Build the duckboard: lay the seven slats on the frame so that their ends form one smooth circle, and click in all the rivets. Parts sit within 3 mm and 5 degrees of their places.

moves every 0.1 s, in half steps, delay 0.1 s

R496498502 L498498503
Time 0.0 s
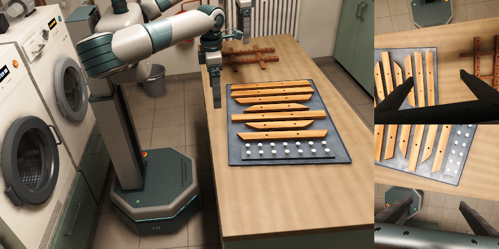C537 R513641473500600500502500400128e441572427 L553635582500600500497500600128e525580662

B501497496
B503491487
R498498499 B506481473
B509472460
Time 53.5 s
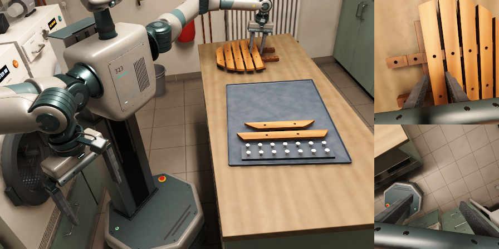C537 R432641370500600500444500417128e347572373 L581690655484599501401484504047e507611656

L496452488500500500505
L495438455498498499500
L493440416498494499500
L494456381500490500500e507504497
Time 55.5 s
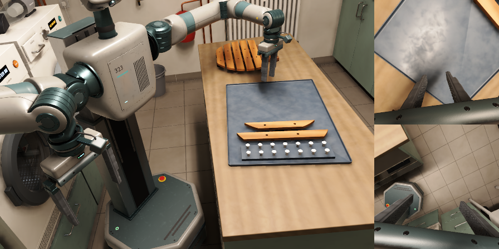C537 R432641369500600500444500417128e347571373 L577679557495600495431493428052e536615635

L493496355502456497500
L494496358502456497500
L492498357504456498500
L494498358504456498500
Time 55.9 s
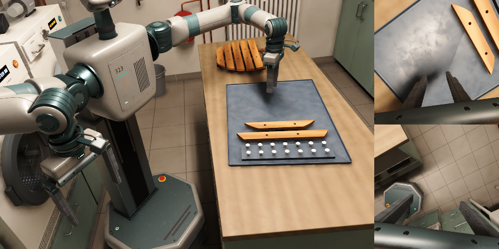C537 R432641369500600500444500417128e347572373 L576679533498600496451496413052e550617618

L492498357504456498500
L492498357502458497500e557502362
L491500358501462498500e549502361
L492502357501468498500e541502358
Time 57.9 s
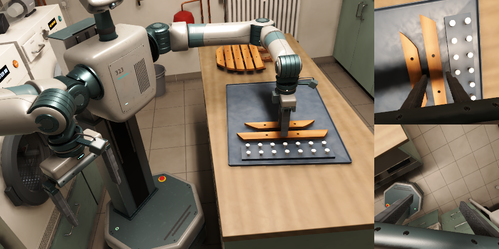C537 R432641369500600500444500417128e347573373 L573687475500600500491500400052e568622560

hold
L498518503
L498534503
L500542504
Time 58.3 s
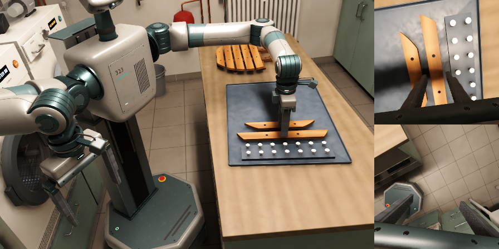C537 R432641369500600500444500417128e347573373 L573689475500600500491500400052e568622561

L501532503
L499518502500500500500
hold
hold
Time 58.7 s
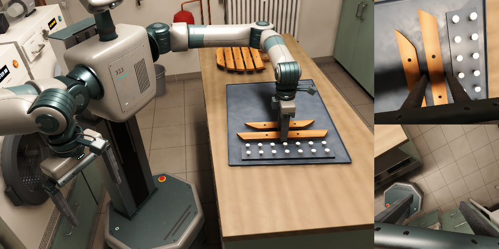C537 R432641369500600500444500417128e347573373 L573694475500600500491500400052e568626561

L501498503500498500473
hold
hold
hold
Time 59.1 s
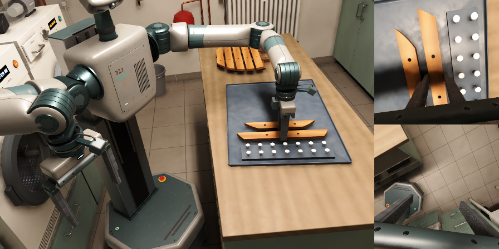C537 R432641369500600500444500417128e347573373 L574694475500600500491500400039e568626561

L499494502
L499474502
L499448509
L502420534
L504410566500496500500
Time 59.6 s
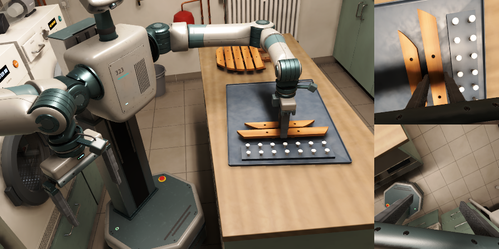C537 R432641369500600500444500417128e347573373 L574690476500600500491500400039e568624561

L510422602502490501500
L511446627502484501500
L515472643503476502500
L514488648503470502500
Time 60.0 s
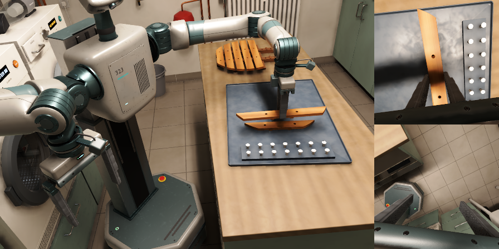C537 R432641369500600500444500417128e347573373 L575678492500600500497500400039e567618574

L515496650504462500500e465494624
L513498649504458500500e459490623
L512498651506454501500
L513498649505452503500
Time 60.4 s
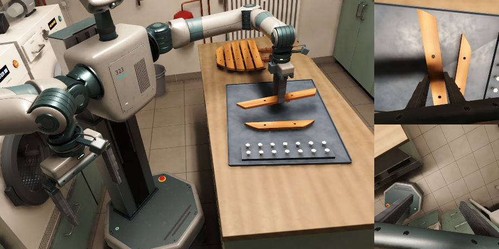C537 R432641369500600500444500417128e347573373 L578677516500600502519502402039e562617595

L513498649505452503500
L513498649506452501500
L512498651506454501500
L512498648506454501500
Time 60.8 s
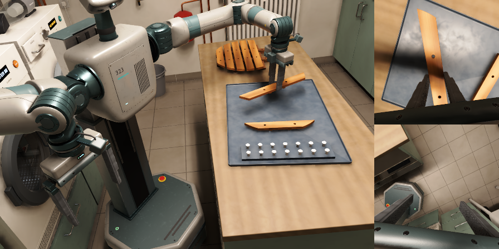C537 R432641369500600500444500417128e347573373 L581677541498600504545505411039e553617615

L512498648503454502500
L512498648503452502500
L512498648503452502500
L512498648505452503500
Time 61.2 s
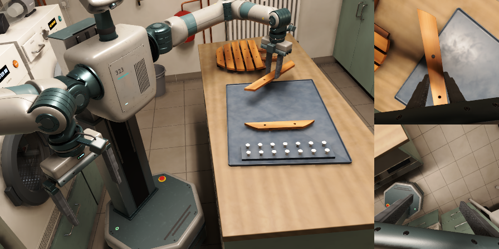C537 R432641369500600500444500417128e347573373 L583677565495600505567507426039e541616631

L513498647504452505500
L513498647504454505500
L511498646502454504500
L510496647503454502500
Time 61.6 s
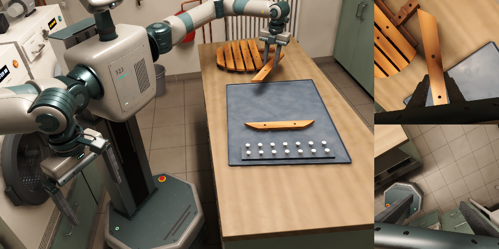C537 R432641370500600500444500417128e347573373 L586678590490599505584511447039e530615641

L510496647503452502500
L512496648505452503500
L513498647502456504500
L514498645502460504500e475502517
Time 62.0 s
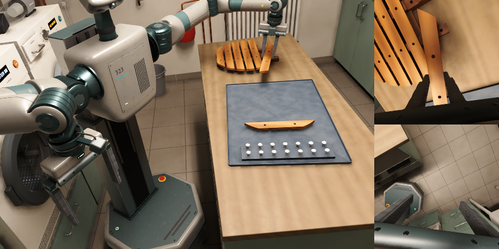C537 R432641370500600500444500417128e347573373 L588677614487599503595513472039e521614648

L512502644503464502500e483502513
L512506644503470502500e491504506
L511514641502478501500e498502503
L511522631502488501500
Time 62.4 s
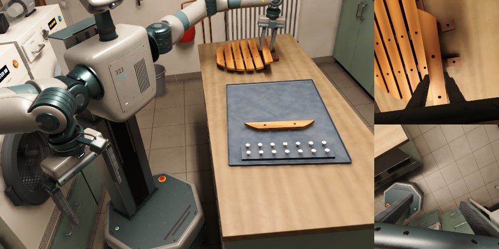C537 R432640370500600500444500417128e347572373 L591678638484599500598516492039e517614650

L509532600503494499500
L507536565
L503528533
hold
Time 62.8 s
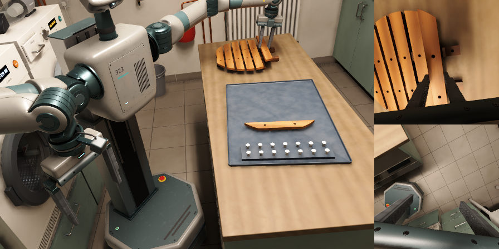C537 R432641370500600500444500417128e347572373 L593684654484599500599516496039e518614650

L498502503
hold
hold
hold
hold
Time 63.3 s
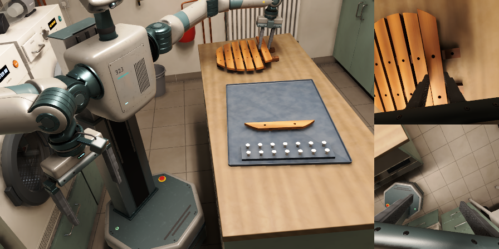C537 R432641370500600500444500417128e347572373 L593685655484599501599516496039e518615650

L498496496
L497496493
hold
L497496498
hold
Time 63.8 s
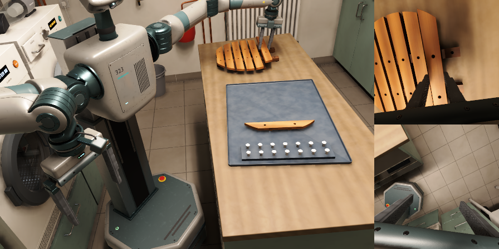C537 R432641370500600500444500417128e347572373 L593685655484599501599516496039e518615650

hold
L497508501
L497518501
L497524501
L498520499
L501512498
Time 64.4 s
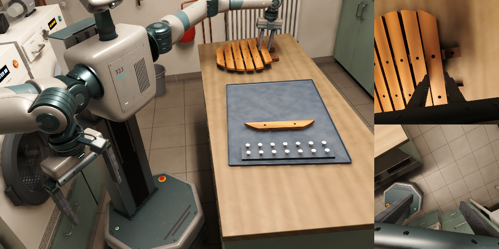C537 R432641370500600500444500417128e347572373 L593687655484599501599516496039e519615649

L501506498
L501502498
hold
hold
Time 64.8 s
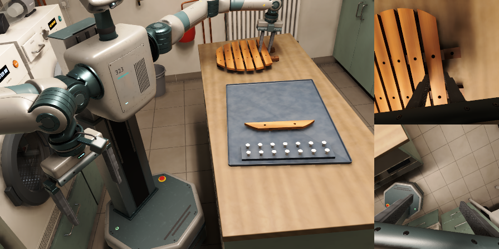C537 R432641370500600500444500417128e347572373 L593690655484599501599516496039e519615649

L498498499498500499500
hold
hold
hold
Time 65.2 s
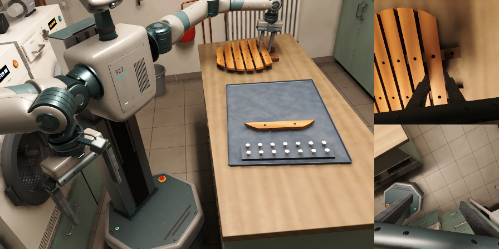C537 R432641370500600500444500417128e347572373 L593690655484599500599516496039e519615649

L500496500500500500510
L500496500500500500508
hold
hold
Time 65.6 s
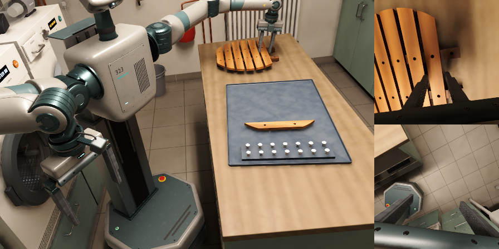C537 R432641370500600500444500417128e347572373 L593690655484599500599516496047e519615649

L497484498
L496462495
L494442472500502500505
L489436434501504498500
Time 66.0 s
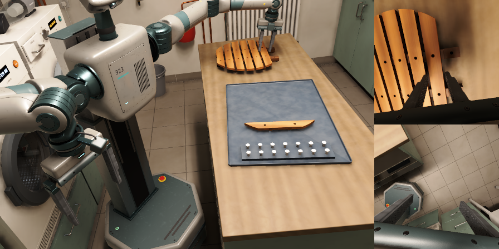C537 R432641370500600500444500417128e347572373 L593687654484599500599516496047e519615649

L484448396501510498500
L481464371501518498500
L481480359498528499500
L483492356498536499500
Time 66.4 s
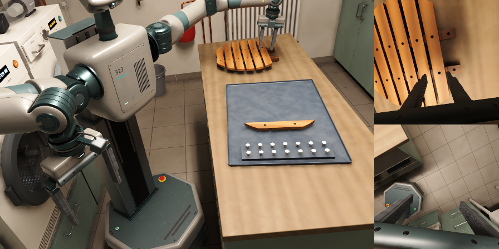C537 R432641370500600500444500417128e347572373 L591679638486599502598514490052e517614650

L483496356497542498500
L482498357498546496500
L481498359496548495500
L483498360496550495500
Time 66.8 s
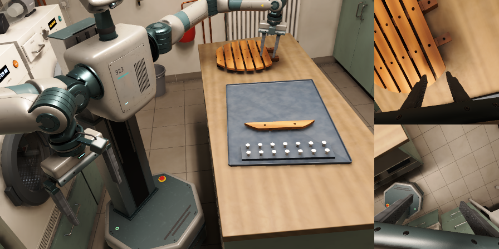C537 R432641370500600500444500417128e347572373 L589679615489599505593512467052e519614649

L483500360495550497500
L485500361497550498500
L485498361497550498500
L485498361495550497500
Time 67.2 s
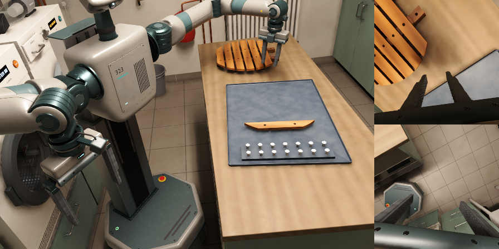C537 R432641370500600500444500417128e347572373 L586679591492600506580510441052e526615644

Re503500499 L483498360495548497500e563504445
L483498360495548497500e564500438
L483496360495548497500
L484498363495550497500
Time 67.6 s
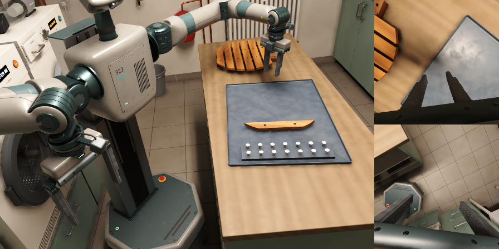C537 R432641370500600500444500417128e347572373 L584679571496600506564507423052e536616635

L484498363496550500500
L482498362496550500500
L483498360494548499500
L483498360494548499500e564502401
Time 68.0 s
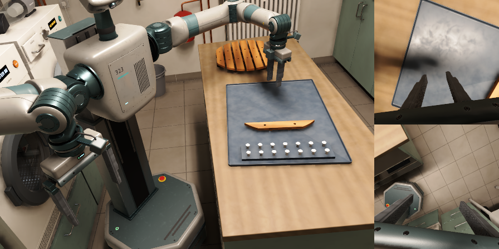C537 R432641369500600500444500417128e347572373 L582679548498600505539505408052e548617622

L483498360494548499500e561498394
L482498357494548499500
L482500357496544500500
L482504355496538500500
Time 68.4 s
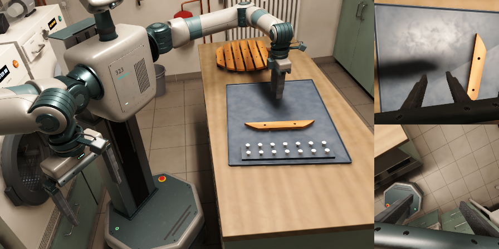C537 R432641369500600500444500417128e347573373 L579679522500600502509502400052e558617605

L481514359496530500500
L483526365496520500500
L487536388496512500500
L489544423498506499500
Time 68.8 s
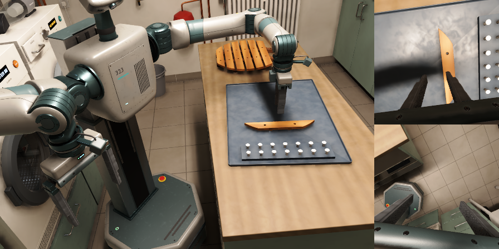C537 R432641369500600500444500417128e347573373 L576681499500600501493501400052e565619585

L493540458
hold
L499510497
hold
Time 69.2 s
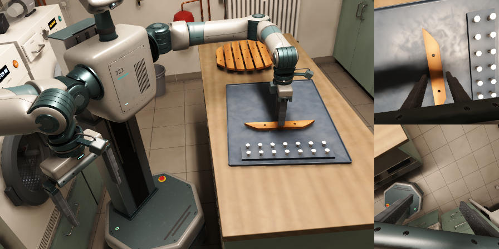C537 R432641369500600500444500417128e347573373 L575687491500600501491501400052e567622575

hold
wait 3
L500498504
hold
hold
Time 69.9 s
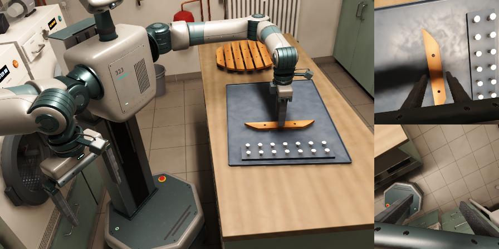C537 R432641369500600500444500417128e347573373 L575688491500600500491500400052e567622575

hold
L500518504
L500534504
L500540504
L501532503e499510502
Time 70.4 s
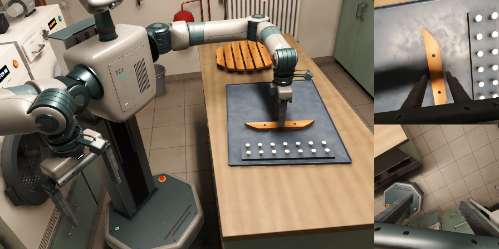C537 R432641369500600500444500417128e347573373 L575690491500600500491500400052e567624576

L499518502
L499508502
hold
L499500502500500500473
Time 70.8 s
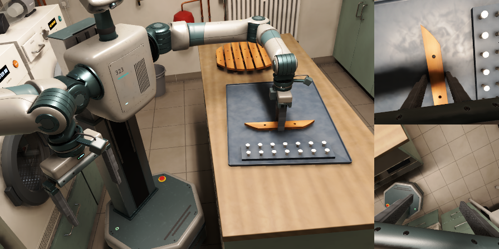C537 R432641369500600500444500417128e347573373 L575694491500600500491500400052e566625576

hold
L499498502
hold
L499494502
L499476502
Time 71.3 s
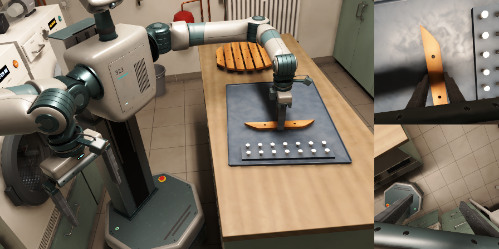C537 R432641369500600500444500417128e347573373 L575694491500600500491500400039e566625576

L500450507
L504424528
L507412556500496500500
L514422591500490500500
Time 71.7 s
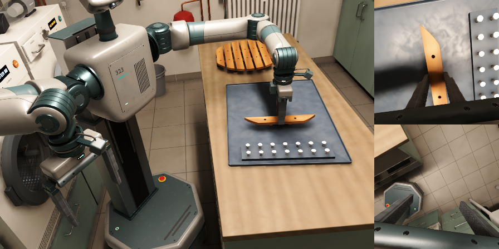C537 R432641369500600500444500417128e347573373 L575686493500600500491500400039e566622577

L520444616502484501500
L524468632502474501500
L525486638503468502500
L524496640504460500500
